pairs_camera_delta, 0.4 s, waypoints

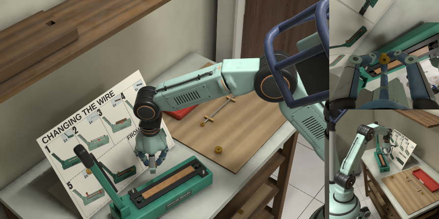R -37 170 1463, 3 74 67, 89 28 -35, 21, tips 0 -19 146, 17 9 147, -16 9 146. Base. Camera 1214, -4 -74 -67

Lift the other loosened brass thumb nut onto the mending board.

position x=+67 y=-55 z=+56 rotation rx=+0.9 ry=+13.3 rz=+11.5 grip=-15 thumb thumb_x=+0 thumb_y=+13 thumb_z=-6 index index_x=-17 index_y=-10 index_z=-10 middle middle_x=+15 middle_y=-9 middle_z=-8 | base forward=+0 left=+0 turn_left=+0.0
